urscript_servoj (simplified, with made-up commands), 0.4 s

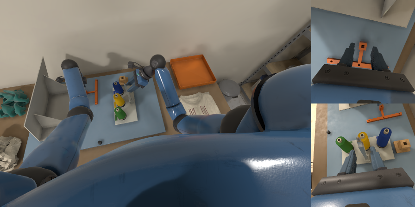R joints -11 14 112 46 -105 127, 479 35 217, 5 71 -70, 100 -7 0, 38. L joints 9 39 57 -13 -93 -104, 648 365 74, 2 21 -98, 100 -7 0, 44. Torso joints 666. Base. Camera 79 0 792, 41 -12 -90, -27 -96 1
right: servoj([-0.1972, 0.2475, 1.9613, 0.8076, -1.8315, 2.2190])
right: rq_move(151)
left: servoj([0.1580, 0.6866, 0.9924, -0.2189, -1.6305, -1.8143])
left: rq_move(135)
set_torso([0.666])
set_base([0.000, 0.000, 0.0000])

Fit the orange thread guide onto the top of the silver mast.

right: servoj([-0.1249, 0.1826, 2.0854, 0.7528, -1.8837, 2.2835])
left: servoj([0.1671, 0.7066, 0.8458, -0.2138, -1.5132, -1.7977])
left: rq_move(228)
set_base([0.000, 0.000, 0.0002])
